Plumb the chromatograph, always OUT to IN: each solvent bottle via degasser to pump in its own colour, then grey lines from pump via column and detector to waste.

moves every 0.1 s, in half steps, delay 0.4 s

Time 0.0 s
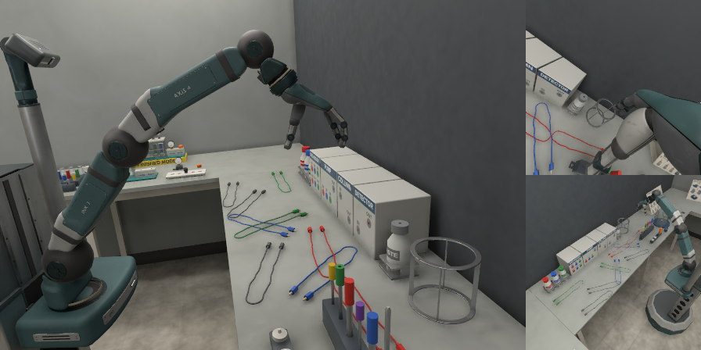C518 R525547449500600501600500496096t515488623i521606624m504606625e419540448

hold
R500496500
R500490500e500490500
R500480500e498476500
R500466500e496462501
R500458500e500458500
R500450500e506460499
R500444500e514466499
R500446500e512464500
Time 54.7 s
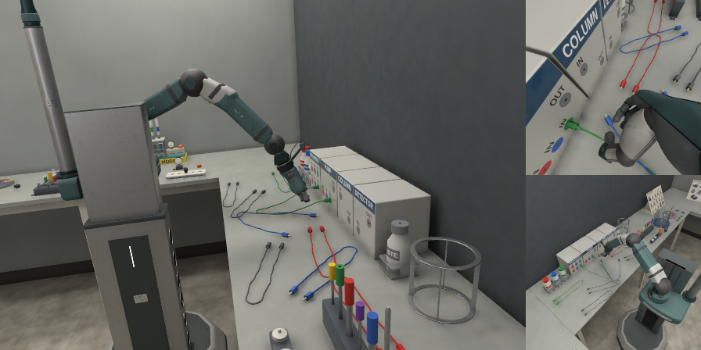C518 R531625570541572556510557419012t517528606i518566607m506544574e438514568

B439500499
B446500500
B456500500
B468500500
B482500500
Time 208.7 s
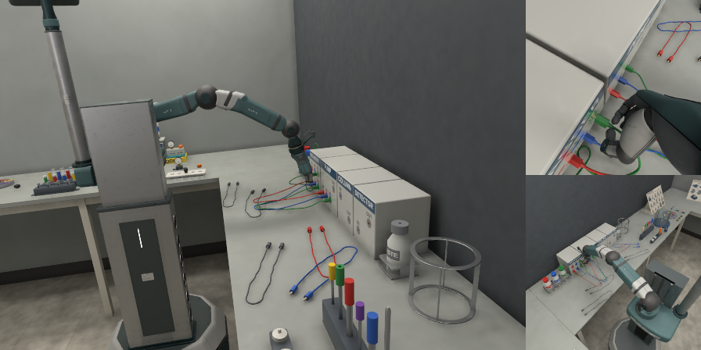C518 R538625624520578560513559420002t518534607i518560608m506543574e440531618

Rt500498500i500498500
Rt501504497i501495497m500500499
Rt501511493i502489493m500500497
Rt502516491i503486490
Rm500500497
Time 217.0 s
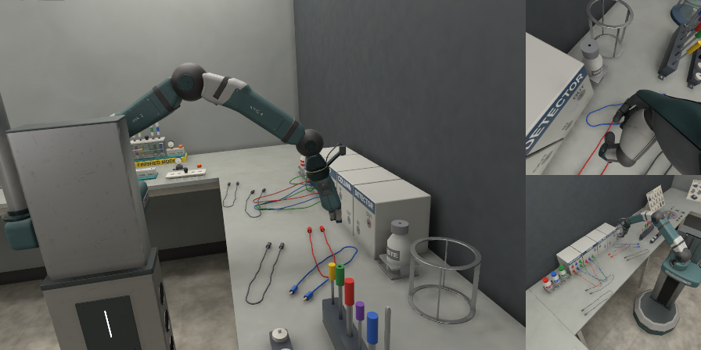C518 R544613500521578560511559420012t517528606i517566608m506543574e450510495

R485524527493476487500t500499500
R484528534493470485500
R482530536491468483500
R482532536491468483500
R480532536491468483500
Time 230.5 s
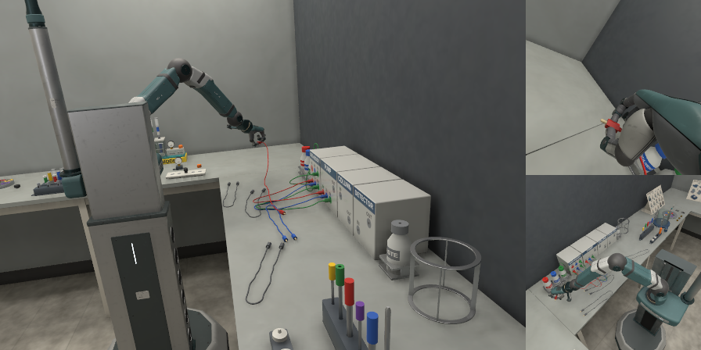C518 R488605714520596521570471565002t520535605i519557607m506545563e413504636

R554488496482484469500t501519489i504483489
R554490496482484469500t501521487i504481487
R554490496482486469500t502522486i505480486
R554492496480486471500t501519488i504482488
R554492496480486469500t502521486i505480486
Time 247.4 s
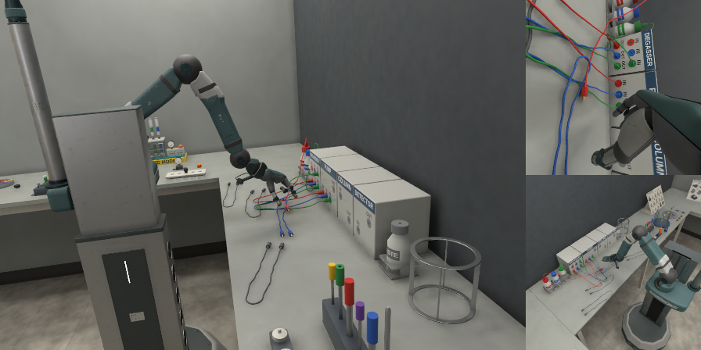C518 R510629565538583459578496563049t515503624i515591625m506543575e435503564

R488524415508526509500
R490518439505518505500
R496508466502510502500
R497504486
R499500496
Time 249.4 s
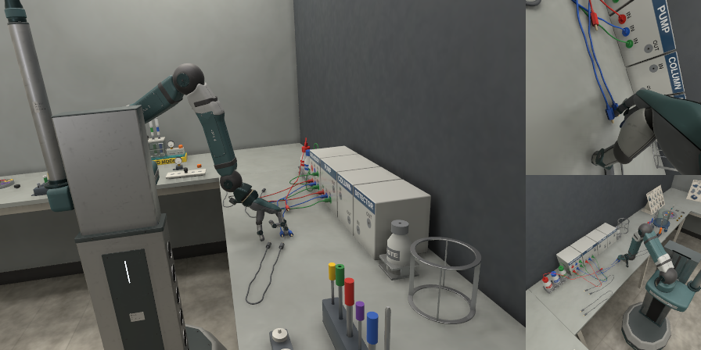C518 R497644532514590460595500532049t515503624i515591625m506543575e439511545

R544500516500496500500
R539500515500496500500
R533496514500496500500
R516482509
R494468501500500500500
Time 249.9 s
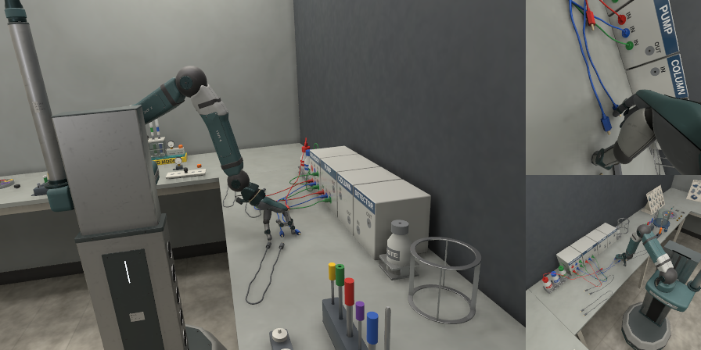C518 R505645535515591460594500535049t515503624i515591625m506543575e441513547

R475474497500502500500
R466488494
R477498494500502500500
R489500498
hold
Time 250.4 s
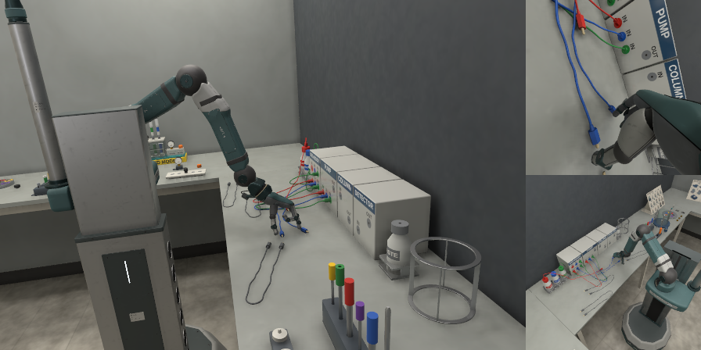C518 R507640536515591461593500536049t515503624i515591625m506543575e439510548

R500500500
Rt501502499i500497496
Rt501508493i500488483
Rt501512484i501489483
Rt500509484i501491488
Rt500508489i501491496
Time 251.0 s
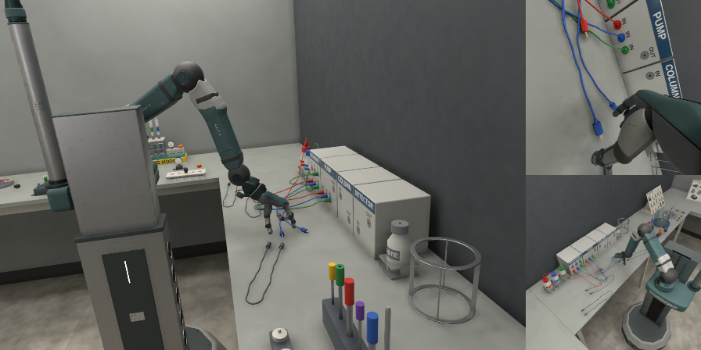C518 R504640536515591460594500535049t515503624i515590625m506543575e438508548

Rt501510495i501491499
Rt501506499i501495500
Ri500497500
hold
hold
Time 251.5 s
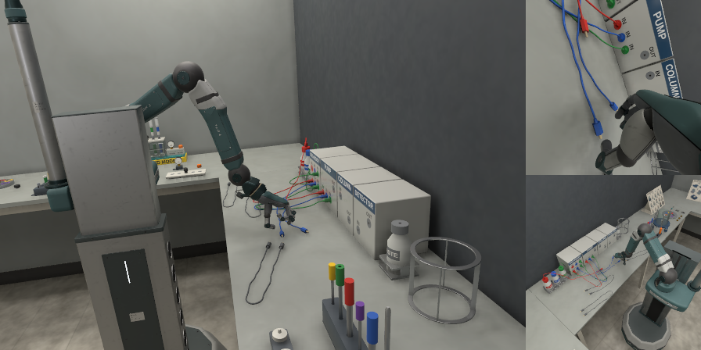C518 R504640536515591460594500535025t516518607i517572608m506543575e439508548

Rt500502500
Rt500503499i501495499m501500499
Rt500503500i500499500
Rt501504498i501495498m500500499
R500502500t500501500i499502500m500500501
R498514502m500500501
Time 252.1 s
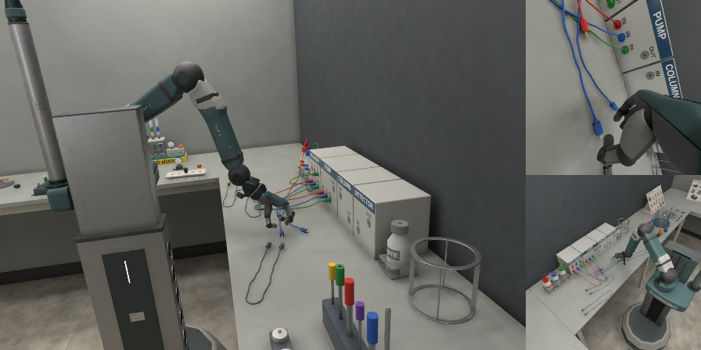C518 R504640536515591460594500535015t517525607i517567607m506543574e439508548

R498528502
R498532502i500501501
R498528502
R498524502
R500520500
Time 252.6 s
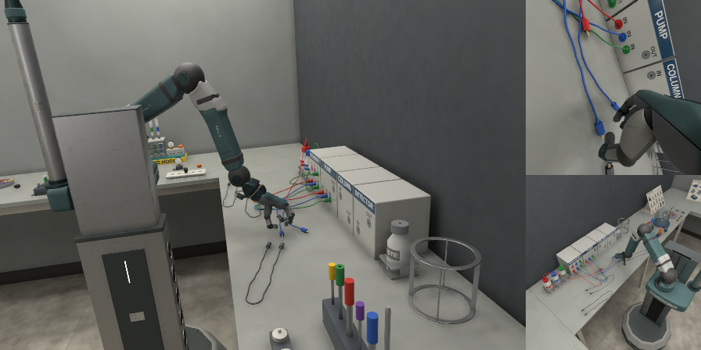C518 R504643536515591461594500535014t517527606i517567607m506543575e440511548

R500514500
hold
hold
Rt501505500i501495500
hold
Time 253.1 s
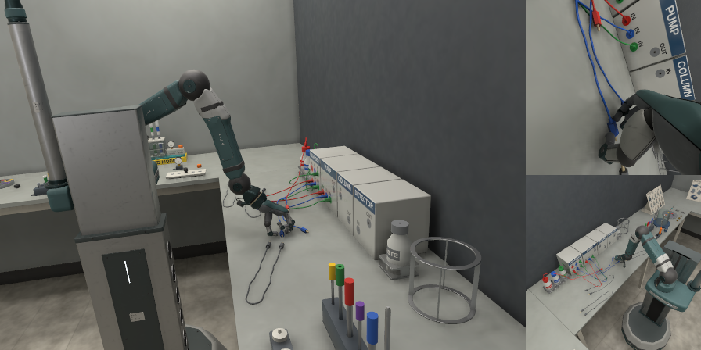C518 R504648536515591461594500535014t517527606i517567608m506543575e443515548

Ri500495500
Rt500502500i500495500
Ri500495500
Rt500497500i500499500
Rt501507496i502493496m500500498
Rt502517491i503485491m500500497
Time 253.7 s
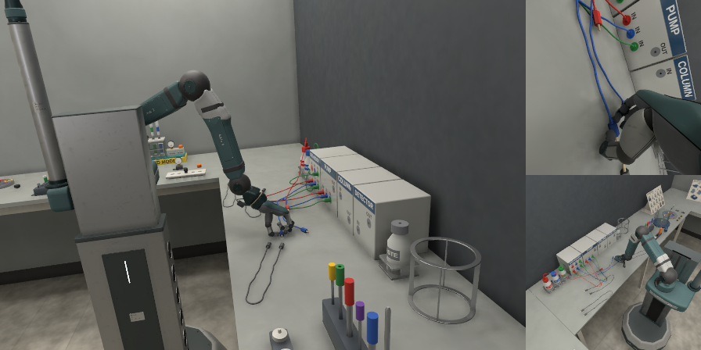C518 R504648536515591461594500535007t518531606i518562607m506543575e443515548

Rt503523487i504481487m500500497
Rt502518490i502485491m500500497
Rt502516492i501487494m500500497
Rt501511495i501490496m500500497
Rt501509496i501491497m500500497
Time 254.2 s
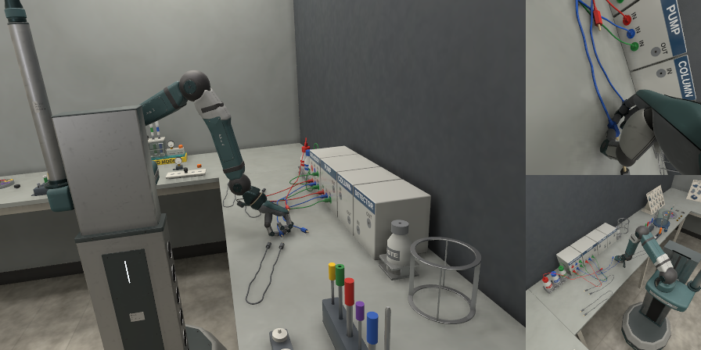C518 R504649536515591461594500535002t518533605i520557605m507543572e443516548

R500498500t501509495m500500497
R500480500i501491496m500500497
R500460500m500500497
R504446501m500500497
R511440502m500501498
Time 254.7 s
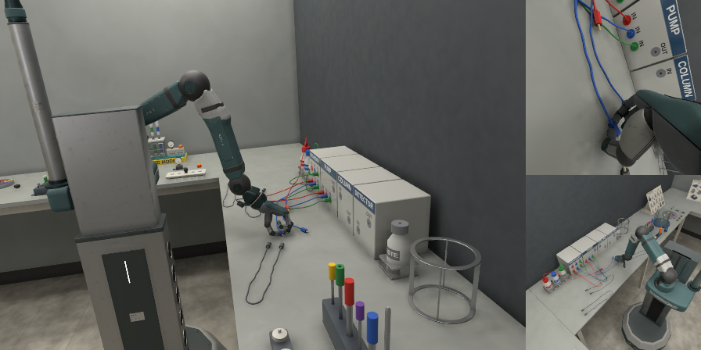C518 R504648536515591461594500535002t518534606i519558607m507543568e443515548

R521432502500498500500
R531428504
R531438504500498500500
R523458504
R513478502
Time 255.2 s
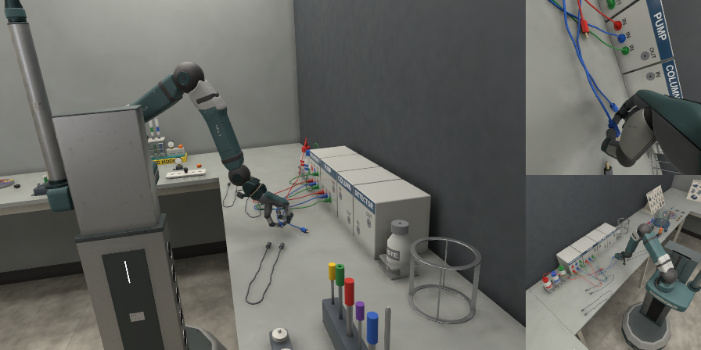C518 R505637537515591461593500536002t518534606i518558607m507544563e436505549

hold
hold
hold
B504500500
B514500500
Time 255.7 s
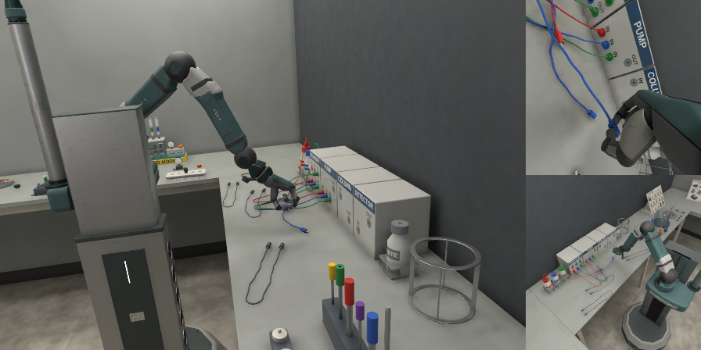C518 R511625537516591461593500537002t518534606i518558607m507544563e433500550

B529500499
B544500499
B555500498
B560500498
B560500498
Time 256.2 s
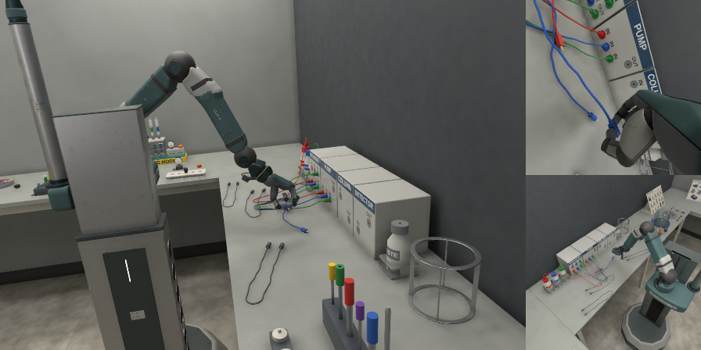C518 R510625542516591461593500537002t518534606i518558607m507544563e432500556

B557500498
B549500498
B536500499
B521500499
hold
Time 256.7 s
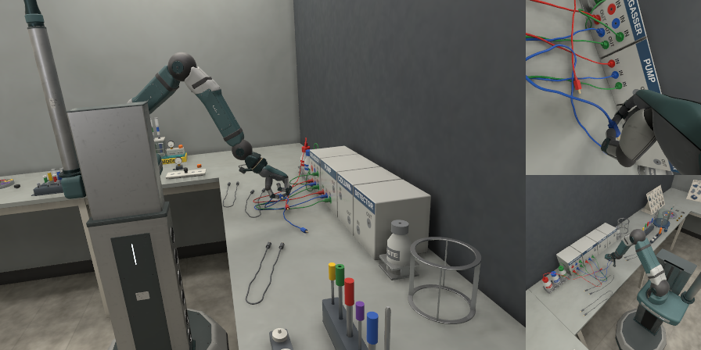C518 R506625569516591461593500536002t518534606i518558607m507544563e428500579

hold
hold
hold
hold
hold
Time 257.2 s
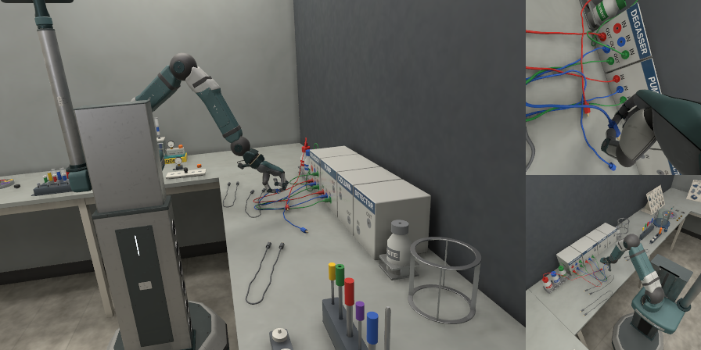C518 R504625581515591461593500536002t518534606i518558607m507544563e425500594

Rt502510494
hold
hold
R504486520506504497500
R509468539513508492500
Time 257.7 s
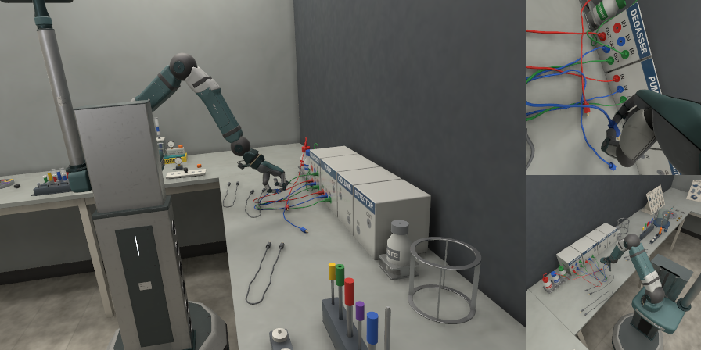C518 R504625581515591461593500536002t518534606i518558607m507544563e425500594

R513452561522512488500
R516442574528514485500
R518438582530514484500
R518436582532514486500t502511493i502491495
R518436582532514488500
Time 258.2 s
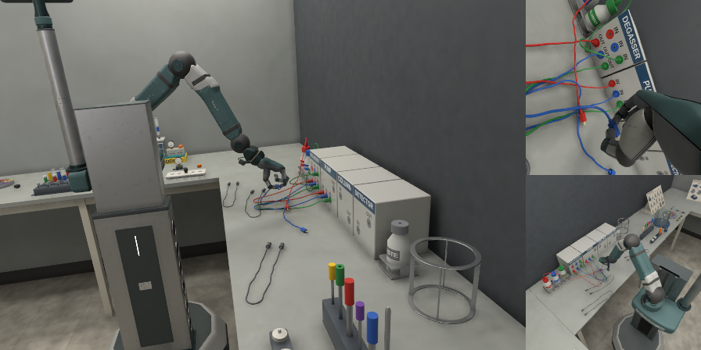C518 R505620588518593468595492531002t519534606i518558607m507544563e423497597

R518438582534512487500t501514492i502488494
R518440584534512487500t501516491i502486493
R520440582534510487500t502518489i504484491
R519442580535510489500t503520487i504482489
R519446580537510491500t503522485i504481487
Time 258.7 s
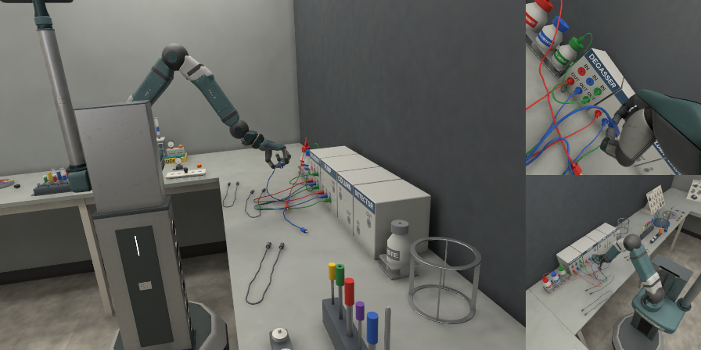C518 R510603610528596492595474514002t519534606i519557607m507544563e416490605

R523458581537508491500
R530470582537508491500t502524485i505479486
R534486581535508493500
R538498580536506495500
R542506582538506495500
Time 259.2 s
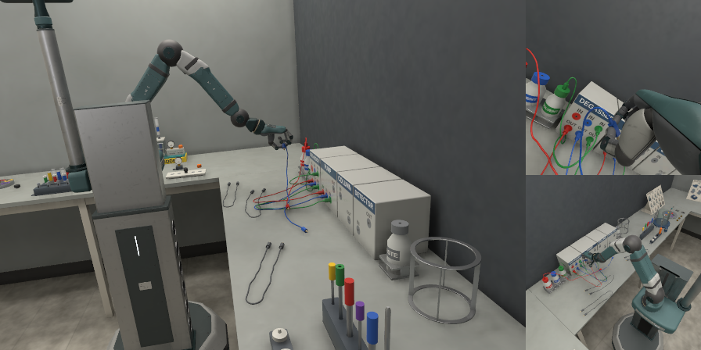C518 R516589631537591519593464495001t520535605i519557607m507544563e412487611

R543512579538506495500
R545516579538506497500
R545516579538504497500
R543516577538504497500
R543516577538504497500
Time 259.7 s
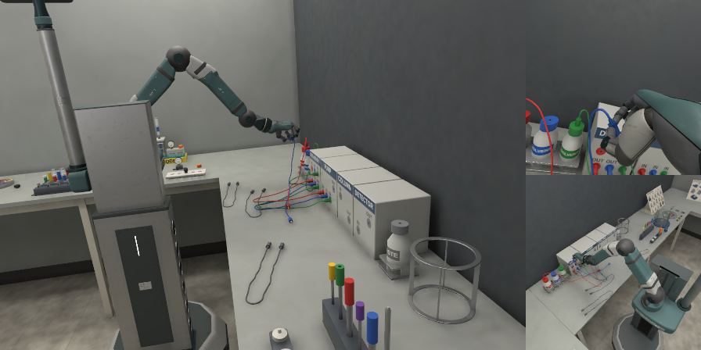C518 R527588653542579545591464477001t519535606i518558607m507544563e419495618

R545516575538504499500
R545516575539502501500
R543516575537502501500
R542518571537502501500
R535528556531502500500
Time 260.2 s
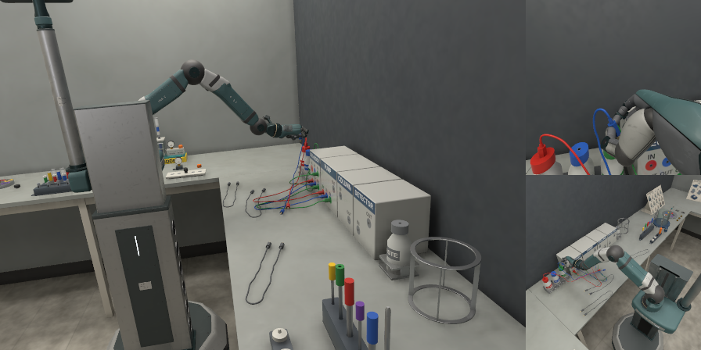C518 R539592674546559567589473463001t519535606i518558607m507544563e429510627

R524538540522500500500
R514542522512500500500
R505540507t502522486i505479486m500501499
R500524500t501518489i504482489m500501498
Rt500514492i503486492m500501498
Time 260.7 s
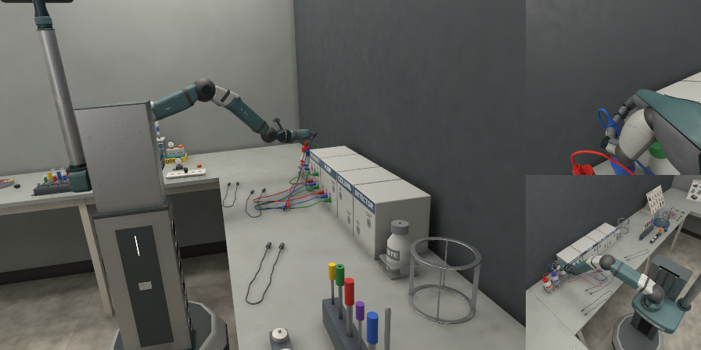C518 R548597691546538580589487456001t520535606i518558607m507544563e435528635

Rt499511495i502489495
Rt500511494
Rm500500501
hold
R500506500499500496500
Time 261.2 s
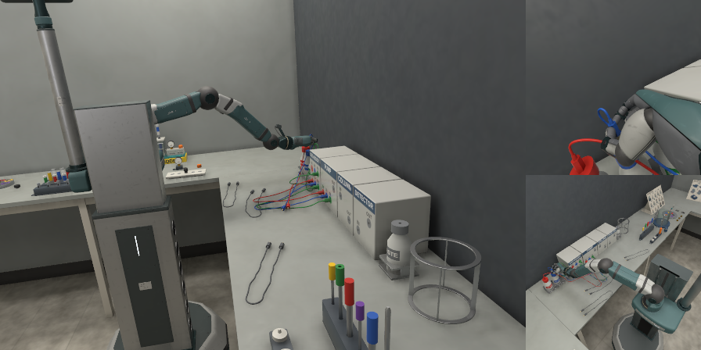C518 R549603692546537581589487455002t519535606i518558608m507546561e437533635

R502514498499500492500
R502520498499500492500
R500518498499500494500i502488494
R498516500
R500514500
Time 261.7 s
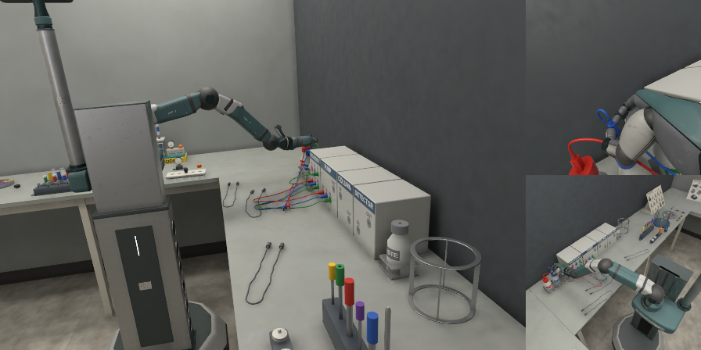C518 R549604692547536581588485456002t518534606i518558608m507546562e437535636

hold
R500506500
Rt501515492i503486492
Rt501517490i503484490
Rt501520488i504482488
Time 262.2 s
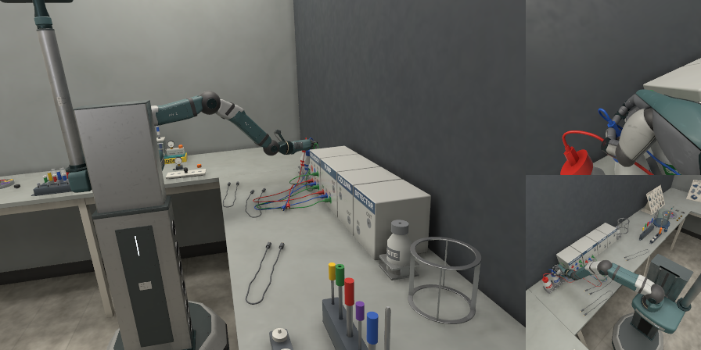C518 R549607692548535581588482456002t519534606i518557608m507546562e438538636

R500508500t502522486i505479486
R500512500t502524484i504478484
R500516500i505478484
R500514500
Rt502524484
R500512500
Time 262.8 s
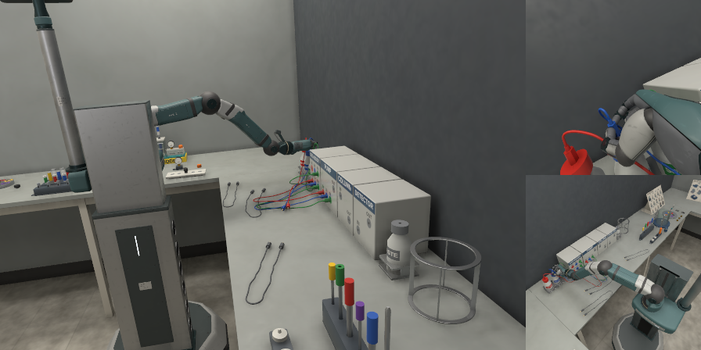C518 R549608692548535581588482456002t519534606i519557607m507546562e438539636

hold
hold
R500506500t501524485m500499501
R500502500t500517490i503485490m500499504
Rt499504497i501498497m500499506
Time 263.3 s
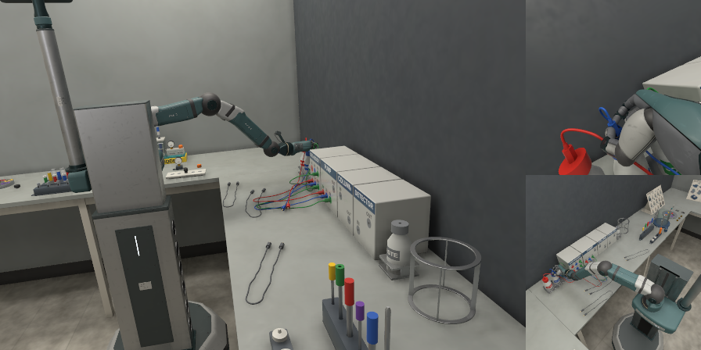C518 R549609692548535581588482456002t520535606i519557607m507546562e438540636

R500500500t498496501i499506500m500498508
R500492500501500504500t498494502i499507501m500500506
R500484500504502509500t497494502i498506501m500500506
R500480500507502515500t498497500i499503500
R500482500510504519500t500500499
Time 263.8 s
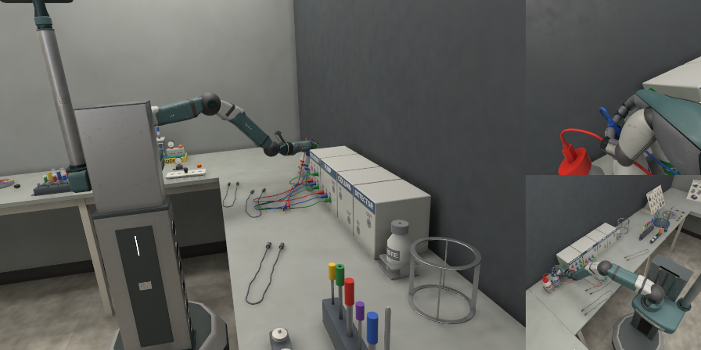C518 R549609692547535581588482456002t520534606i519559607m507544567e438539636

R500488500508504519500i500499500
R500492500505502515500
R500496500503502507500t500501500
hold
hold
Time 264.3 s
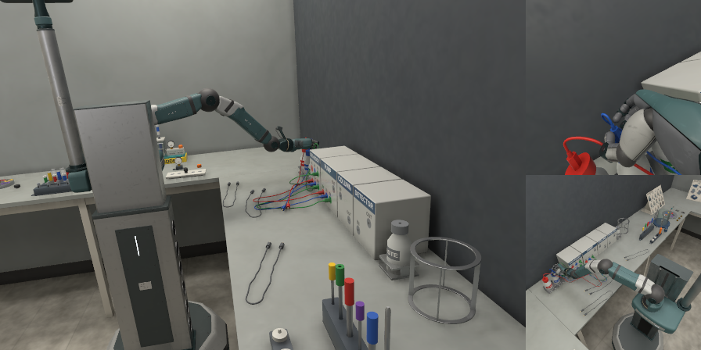C518 R549605692545536582588495454011t517529607i517565608m507544574e437534635

Rt500504500i500495500
hold
Rt500504500i500495500
Ri501495500
Rt500502500i501495500
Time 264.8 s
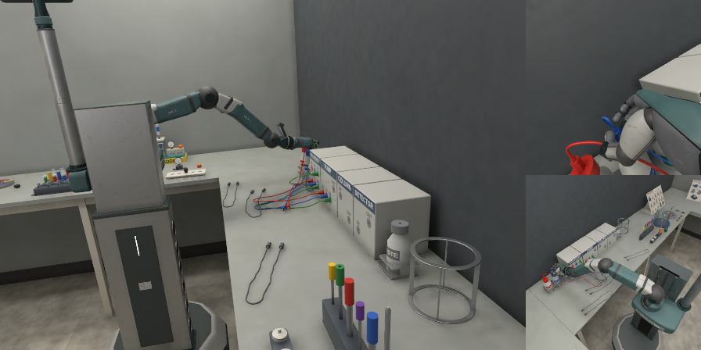C518 R549604692544537582588500453008t517530607i518563608m507544574e437533635

Rt500502500i501495500
Rt500503500i500495500
Ri500496500
Rt500501498i500497498
Rt501507495i502492495m500500498
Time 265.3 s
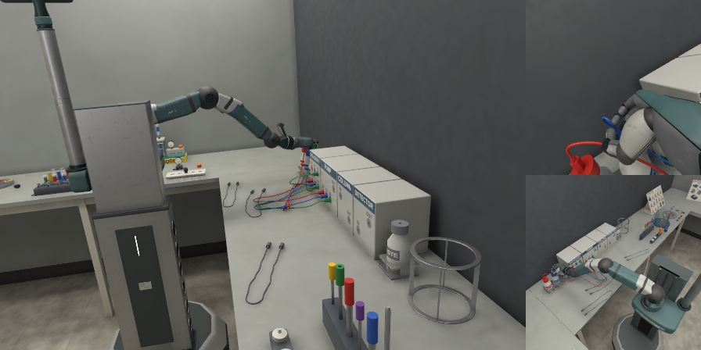C518 R549604692544537582588500453000t517535607i519555608m507544574e437533635

Rt502514492i503487491m500500497
Rt502516491i503485490m500500497
Rt501513493i502488492m500500497
Rt501509496i502492495m500500497
Rt500507497i501493497m500500497
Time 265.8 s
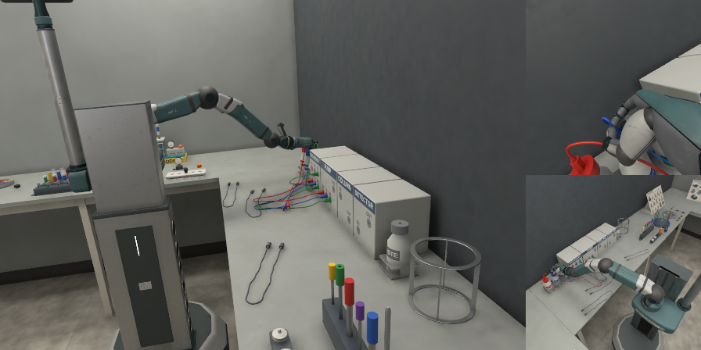C518 R549604692544537582588500453000t518537606i520551607m507544572e437533635

Rm500500497
Ri502493496m500500497
R498502500
R500510502t501508496i500492495m500500497
R500518502i497494496m500500497
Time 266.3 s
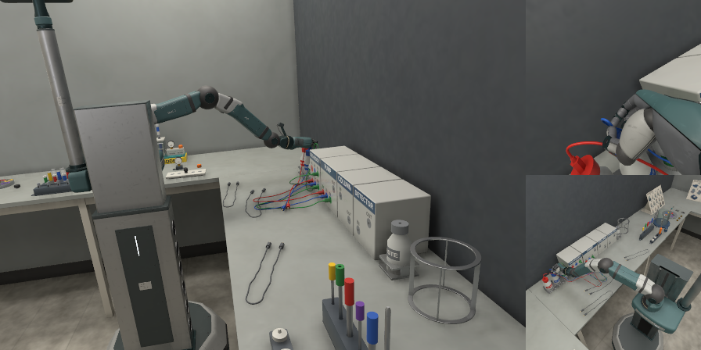C518 R549604692544537582588500453000t518537606i519551608m507544568e437533635

R500524502t500509496i498493496m500501498
R500532502t501511495i500490494m500501499
R500536502t501512494i499489493
R500538500498500502500t501514493i501487492
R498538500t501515491i503486490
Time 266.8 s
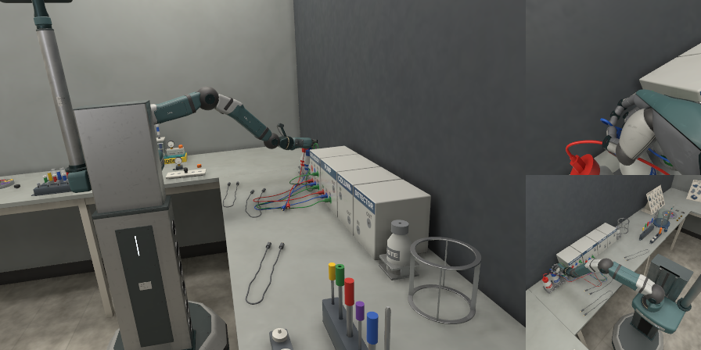C518 R549605692544536582588499453000t518537606i522551607m507544563e437534636

R498536498t501517490i503485489
Rt501517491
Ri503485490
R498532498
R498514498
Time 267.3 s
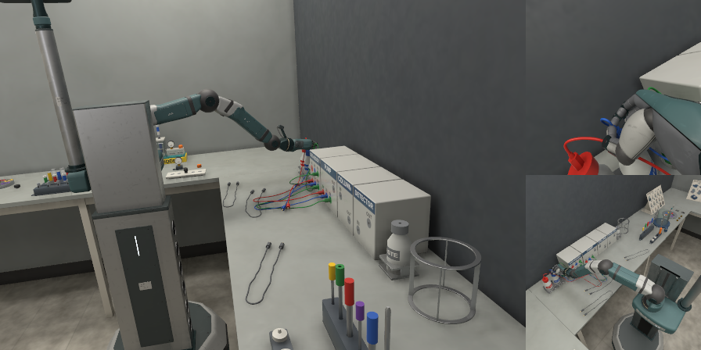C518 R549607693544536582588499453000t519537605i520551606m507545563e438536636

R498498500
R500496500
hold
hold
hold
Rt501514492i503487491
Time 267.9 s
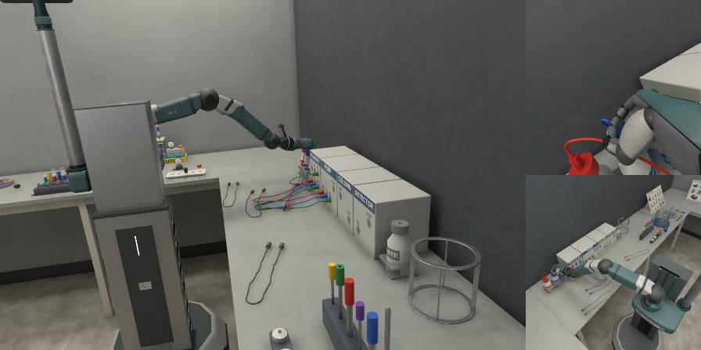C518 R549606693544537582588500453000t518538605i520551607m507545563e437534636

Rt500505496i501498496m500499504
Rt499495501i498510500m500497506
Rt499491503i498514501m500499506
Rt499490503i497514501m499500506
R498500502t500494501i499507501m499501505
Rt500498499i500501500m500501504
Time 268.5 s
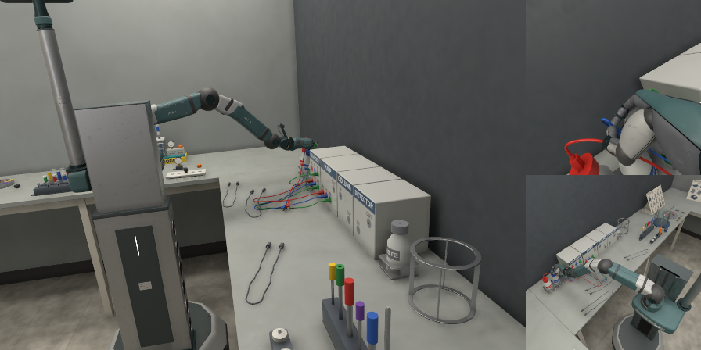C518 R549606693544537582588500453000t518536605i519554606m507543567e437534636

Rt500500499i500499500
R497496493m500500501
R490486481500502500500
R481476475
R470472473500502500500
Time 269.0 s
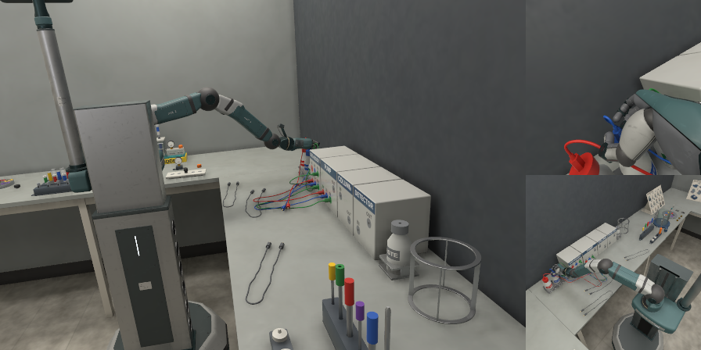C518 R549606693544537582588500453012t517528607i517566608m506544574e437534636

R459470477
R448466485
R448466492500498500500
R457472496
R473484499
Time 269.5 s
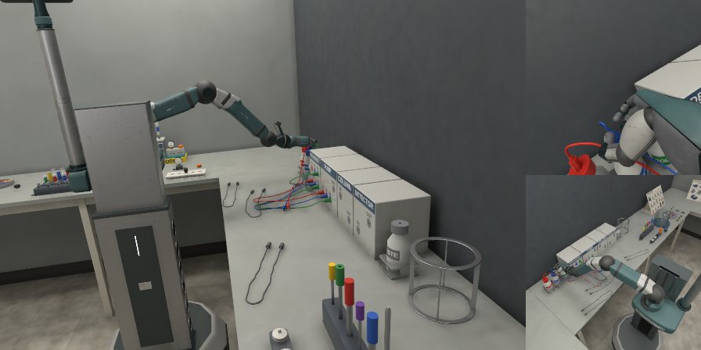C518 R543600687545537581587500452012t517528607i517566608m506543574e434524633

R488494500
hold
hold
hold
R484508483496500501500t500499500i500502500
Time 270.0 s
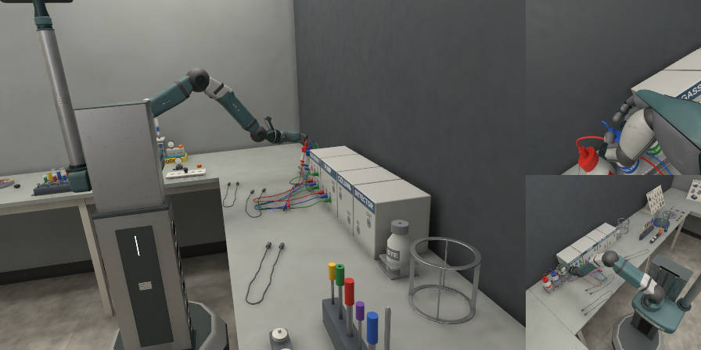C518 R534594685544537582588500452012t517528607i517566608m506543574e430514632

R466518460493502503500
R451526436491504504500t500499500
R442532421489506504500
R441536415487506507500
R442536411485506507500
R448536408485508507500
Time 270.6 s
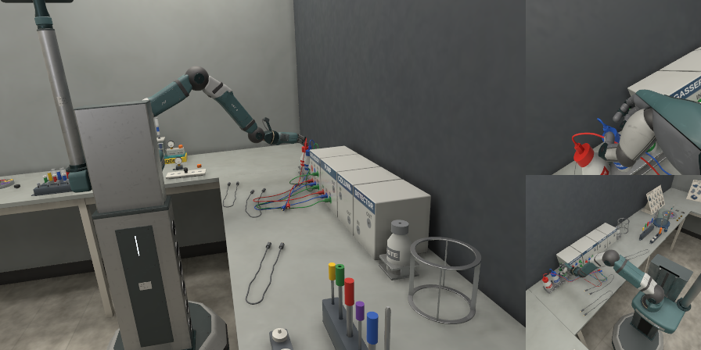C518 R530597680545540580587499452013t517527607i517567608m506543574e428510630

R455536405485510509500
R461536402485510509500
R465534399483510509500
R467534398483510509500
R467534398486512511500
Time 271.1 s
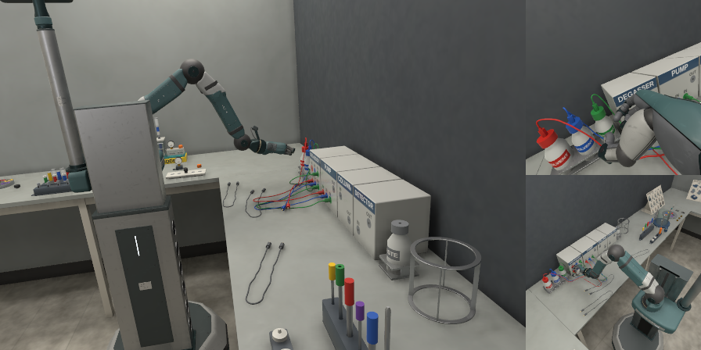C518 R515607657547552572584498446014t517527607i517568608m506543574e427504621

R467536398486512513500
R467536398486512513500
R469538398486512513500
R475544399488512512500
R483552401488512512500
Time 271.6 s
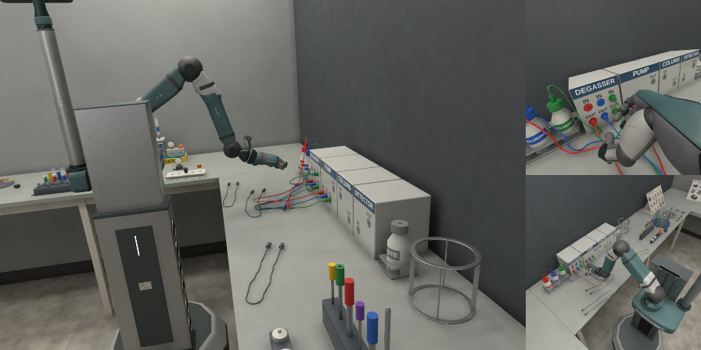C518 R506616630548565559579497439014t517527607i517568608m506543574e428502610

R492558404490512512500
R501564408490510512500
R506566415492510512500
R508556433494506509500
R508540454495504507500
